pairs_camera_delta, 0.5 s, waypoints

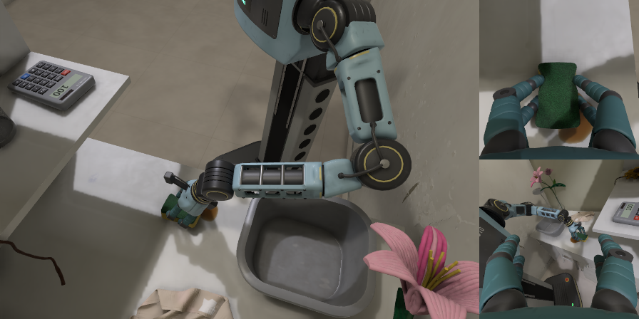R -211 -413 665, 40 91 -15, -91 41 6, 112, tips 19 -66 131, 19 66 131, -19 66 131, -19 -66 131. L -154 125 789, -51 37 78, 33 -75 57, 41, tips 19 28 132, 19 -29 132, -19 -33 131, -19 32 131. Camera 749, 6 -58 -81

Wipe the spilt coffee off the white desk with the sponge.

R: position x=-1 y=+0 z=+0 | L: position x=+34 y=-48 z=+39 rotation rx=+0.3 ry=+0.2 rz=+0.0 grip=-16 thumb thumb_x=+0 thumb_y=-3 thumb_z=-1 index index_x=+0 index_y=+4 index_z=+0 middle middle_x=+0 middle_y=+6 middle_z=-1 ring ring_x=+0 ring_y=-5 ring_z=-1
